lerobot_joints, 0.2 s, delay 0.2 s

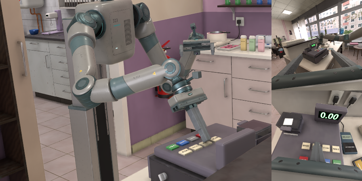R joints 46 46 -32 85 36 -80 -142, 771 -509 160, 53 -20 -83, -36 -93 0, 0. L joints 13 14 -5 137 -109 69 -23, 507 30 332, 42 -90 -7, -91 -42 0, 128. Torso joints 853. Camera 1315 -1749 708, -53 81 -26, 85 53 -8
{"right_j1.pos": 45.9, "right_j2.pos": 45.7, "right_j3.pos": -31.9, "right_j4.pos": 85.0, "right_j5.pos": 35.8, "right_j6.pos": -80.3, "right_j7.pos": -141.7, "right_grip.pos": 0, "left_j1.pos": 13.1, "left_j2.pos": 13.7, "left_j3.pos": -4.8, "left_j4.pos": 136.8, "left_j5.pos": -109.0, "left_j6.pos": 68.8, "left_j7.pos": -23.2, "left_grip.pos": 100, "t1.pos": 852.8}

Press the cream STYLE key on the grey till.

{"right_j1.pos": 45.4, "right_j2.pos": 45.5, "right_j3.pos": -32.1, "right_j4.pos": 84.3, "right_j5.pos": 35.5, "right_j6.pos": -79.4, "right_j7.pos": -141.7, "right_grip.pos": 0, "left_j1.pos": 13.1, "left_j2.pos": 13.7, "left_j3.pos": -4.9, "left_j4.pos": 136.7, "left_j5.pos": -109.1, "left_j6.pos": 68.8, "left_j7.pos": -23.2, "left_grip.pos": 100, "t1.pos": 852.7}
